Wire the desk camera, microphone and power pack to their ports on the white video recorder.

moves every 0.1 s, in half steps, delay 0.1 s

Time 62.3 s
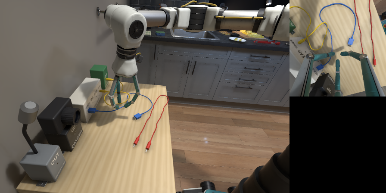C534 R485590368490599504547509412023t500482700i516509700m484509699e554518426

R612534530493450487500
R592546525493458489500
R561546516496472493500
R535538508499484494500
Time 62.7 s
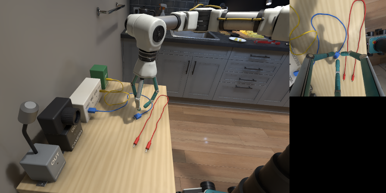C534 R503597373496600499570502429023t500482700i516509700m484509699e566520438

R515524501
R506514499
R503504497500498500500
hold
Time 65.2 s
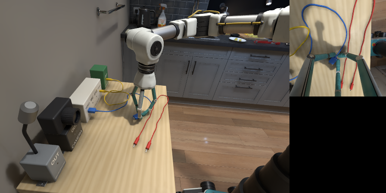C534 R503606372498600498573500432012t500486699i505503699m486510699e566526437

R500500500i497498500
R500496498t500499500i496497500
R500490498
R501482498t500503500i498498499m504497499
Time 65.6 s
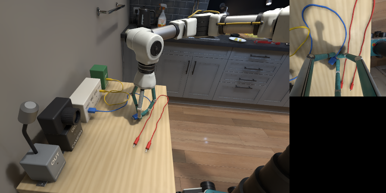C534 R503606372498600498573500432010t500485699i501501699m485509700e566526438

R504476499t500511497i489493494m514492495
R504478499t500519493i481488488m523487490
R502482500t500511496i488492493m512493495
Rt500508498i490494496m507496498
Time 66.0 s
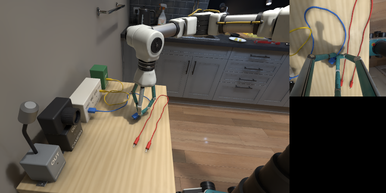C534 R503603372497600498573500431002t500488699i499500698m492505697e566524438

hold
hold
Rt500509497i489493495m508495497
hold
hold
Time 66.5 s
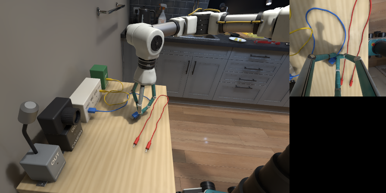C534 R503602372497600498573500431002t500488699i499500699m492505698e566524438

R504498499494500508500
R506500501487500515500
R509506504481500523500
R510508506478500528500
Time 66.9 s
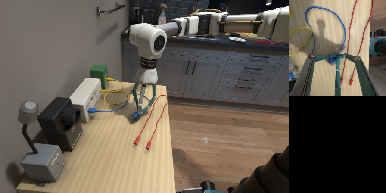C534 R503603372492599493573501431002t500488699i499500699m492505698e569524440

R509512504481500523500
R506514501487500515500
R503512497
hold
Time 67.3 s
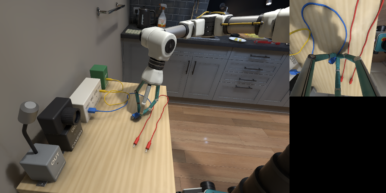C534 R503605373480597484573503431002t500488699i499500699m492505698e579527447

R501502498t500505498i496497497m504497498
R504500501t500499499i507503499m498501500
R507496502t500495500i515508500m493504501
R507494502t500494501i517508501
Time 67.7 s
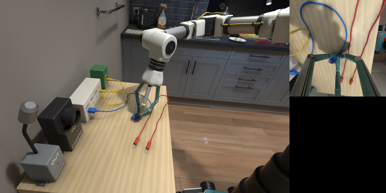C534 R503606373480597483573503431005t500487698i501502697m490506698e580527448

R506488501i512506502
R506482501i504502501
R504476501
R504476499i499499500
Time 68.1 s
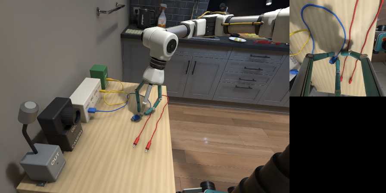C534 R504604373480597483573503431024t500482699i517510700m485509699e580527448

R502482500
R501488498
hold
hold
